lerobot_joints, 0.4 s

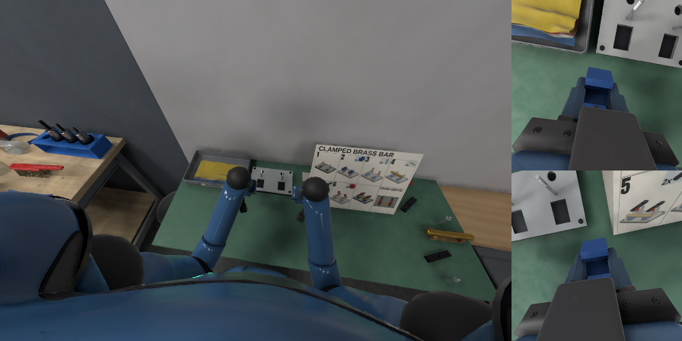R joints -17 0 129 -7 -109 15, 456 -127 969, 36 0 -93, -1 -100 0, 35. L joints -20 2 126 -7 -109 16, 458 104 964, 34 0 -94, -1 -100 0, 35. Torso joints 705. Base. Head 9 54. Camera 103 10 1621, 57 9 -81, 15 -99 0
{"right_j1.pos": -17.0, "right_j2.pos": 0.1, "right_j3.pos": 128.8, "right_j4.pos": -6.7, "right_j5.pos": -108.6, "right_j6.pos": 14.5, "right_grip.pos": 37, "left_j1.pos": -20.1, "left_j2.pos": 1.7, "left_j3.pos": 126.3, "left_j4.pos": -7.0, "left_j5.pos": -109.1, "left_j6.pos": 16.2, "left_grip.pos": 37, "t1.pos": 705.3, "forward.pos": 0.0, "left.pos": 0.0, "turn_left.pos": 0.0, "pan.pos": 8.6, "tilt.pos": 54.4}

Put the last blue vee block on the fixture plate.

{"right_j1.pos": -17.7, "right_j2.pos": 5.1, "right_j3.pos": 122.2, "right_j4.pos": -5.6, "right_j5.pos": -110.8, "right_j6.pos": 15.5, "right_grip.pos": 26, "left_j1.pos": -20.1, "left_j2.pos": 1.7, "left_j3.pos": 126.5, "left_j4.pos": -6.9, "left_j5.pos": -109.2, "left_j6.pos": 16.2, "left_grip.pos": 0, "t1.pos": 705.5, "forward.pos": 0.0, "left.pos": 0.2, "turn_left.pos": 0.0, "pan.pos": 8.6, "tilt.pos": 54.4}
